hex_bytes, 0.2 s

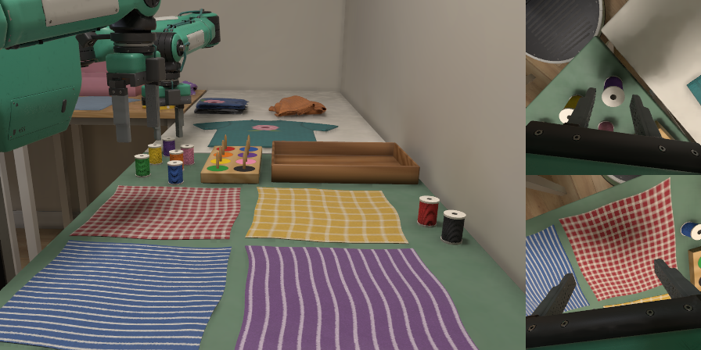R -204 165 804, 0 100 0, 17 0 99, 110. L -234 264 1201, 0 100 0, 81 0 59, 48. Base. Camera 321, 0 29 96, 100 -1 0

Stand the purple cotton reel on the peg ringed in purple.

8008008008008008000007FF80091F8008008008FF800800800
